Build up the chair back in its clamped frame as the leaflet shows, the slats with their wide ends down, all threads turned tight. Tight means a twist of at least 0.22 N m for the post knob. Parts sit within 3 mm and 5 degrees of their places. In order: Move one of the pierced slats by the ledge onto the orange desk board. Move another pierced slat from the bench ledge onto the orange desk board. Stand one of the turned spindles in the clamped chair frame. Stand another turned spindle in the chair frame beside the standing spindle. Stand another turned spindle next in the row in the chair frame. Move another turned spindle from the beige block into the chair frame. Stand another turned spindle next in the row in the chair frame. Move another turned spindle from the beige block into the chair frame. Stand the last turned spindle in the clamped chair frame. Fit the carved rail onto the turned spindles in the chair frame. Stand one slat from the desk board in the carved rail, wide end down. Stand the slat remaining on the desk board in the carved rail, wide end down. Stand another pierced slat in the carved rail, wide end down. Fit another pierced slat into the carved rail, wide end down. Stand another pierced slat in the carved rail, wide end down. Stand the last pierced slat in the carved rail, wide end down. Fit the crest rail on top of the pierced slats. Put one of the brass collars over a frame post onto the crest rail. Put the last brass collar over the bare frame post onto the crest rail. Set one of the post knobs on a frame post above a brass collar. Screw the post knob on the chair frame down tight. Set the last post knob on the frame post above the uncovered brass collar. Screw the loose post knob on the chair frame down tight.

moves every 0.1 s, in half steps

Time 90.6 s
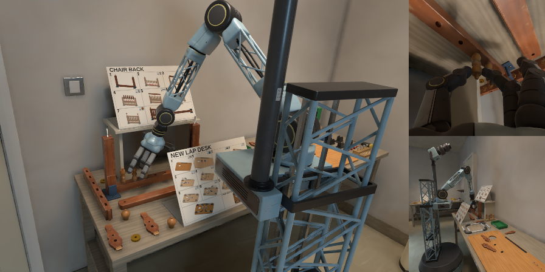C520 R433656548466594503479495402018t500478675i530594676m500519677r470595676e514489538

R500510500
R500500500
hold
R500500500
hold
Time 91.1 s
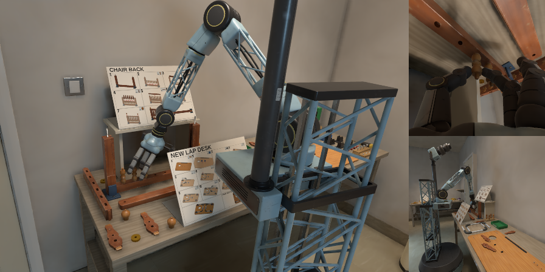C520 R433657548466594503479496402018t500478675i530594676m500519677r470595676e513490538

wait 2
R502500501t500509497m500486495
Rt500504499m500494498
Rt500499500m500500501
Rm500501500
Rt500499500
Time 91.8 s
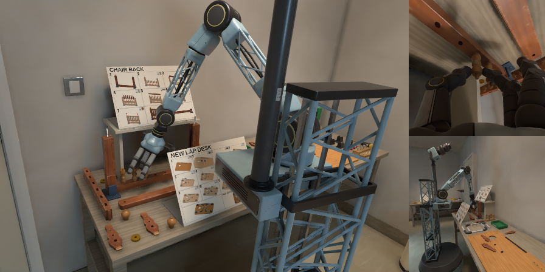C520 R433657548466594503479496402021t500476675i530594676m500521678r470595676e513490538

R500498500t500499500m500501499
R500478500t500498500m500501500
R503454499t500494500i500506497m500506500r500505497
R505432498499500496500t500494500i500516491m500507500r500516492
R506420496499500491500t500495500i500517491r500517491
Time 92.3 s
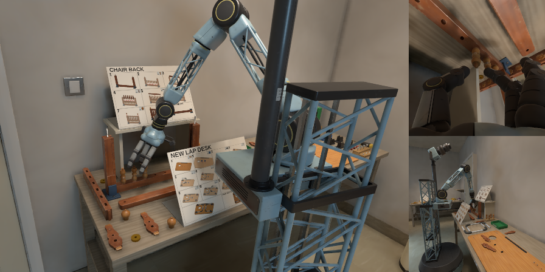C520 R434646548468595503478496402032t500471676i530603672m500527677r470604672e521485540

R508406495498500489500i500516490m500503500r500520487
R512396491497500484500i500514490m500501501r500515489
R510392497498500482500t500499500i500513490m500501501r500512491
R505392504498498482500i500509493
R498394516499494480500i500506496r500503497
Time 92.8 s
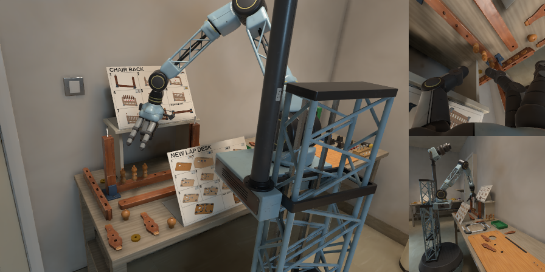C520 R436618547481598503479498402036t500469676i530623658m500529678r470624658e538476539

R495396532499490478500
R495408549497486480500
R507420562495484483500
R539440568496482492500i500501499
R569460561496482501500i500502498
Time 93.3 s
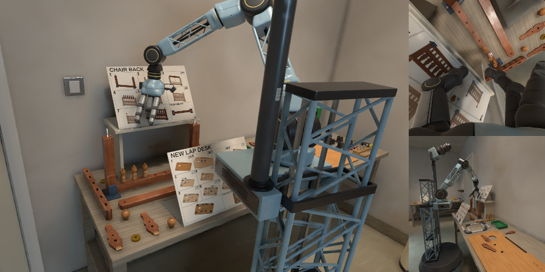C520 R441597562494600499493498400037t500469676i530623659m500529678r470624657e546475541

R583476552496486505500e573476492
R582486545497488508500
R578492537497488508500
R581496534497490508500
R581498534497490508500
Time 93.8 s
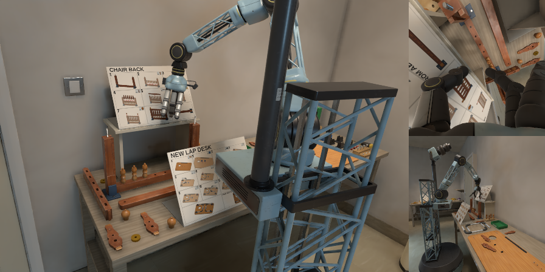C520 R464594573487599495504496400037t500469676i530623659m500529678r470624657e566469539

R576498530497490508500
R576498530497492509500
R579500529497492509500
R580500531498490510500
R578504533498490510500
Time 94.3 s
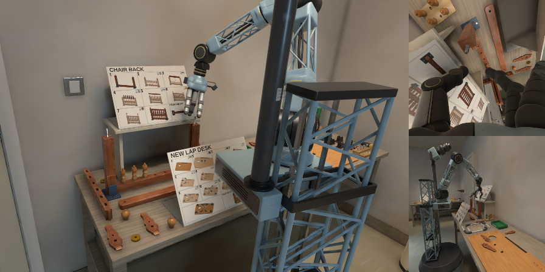C520 R485593581478597492514495401037t500469676i530623659m500529678r470624657e586468537

R584512539498490510500
R587524547498490510500
R583540552498490512500
R571556556498490510500
R552572557499490508500
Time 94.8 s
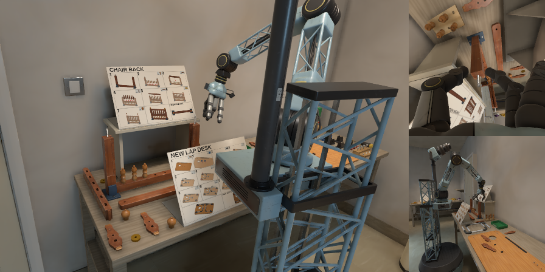C520 R506604595469594488524495403037t500469676i530623659m500529678r470624657e608477544

R531584556500492506500
R511592551
R498594546500498500500
R489596543
R484594543503498499500
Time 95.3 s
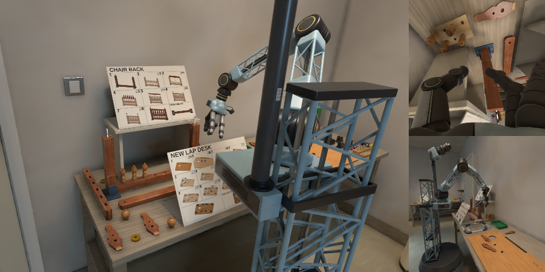C520 R508630608468594485529495404037t500469676i530623659m500529678r470624657e611496564

R482588538
R483580534
R485568531500500500500
R489558526
R491546520503500499500
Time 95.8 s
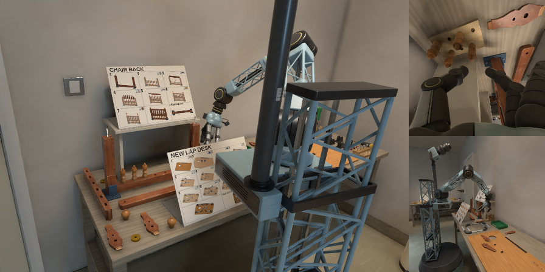C520 R504649616468594485530495405037t500469676i530623659m500529678r470624657e605512577

R492536516
R495522509
R499506504500500500500
hold
hold
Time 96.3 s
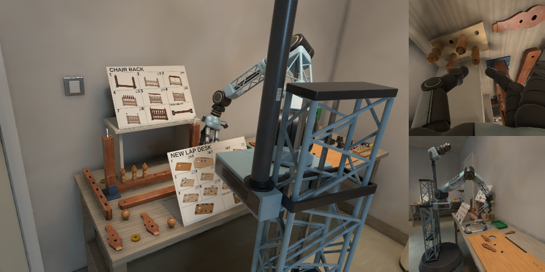C520 R503653617469594485530495405037t500469676i530623659m500529678r470624657e603515580

R500514500
R498530499
R498536499502500501500
R500534500
R501530498
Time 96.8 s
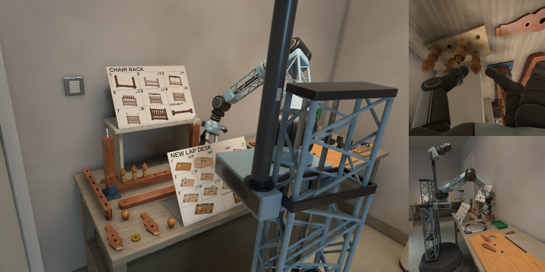C520 R503661617468594486530496405037t500469676i530623659m500529678r470624657e602519582

R498524499
R498514499
hold
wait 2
Rt500503500i500502498m500496500
Rt500506500m500493500
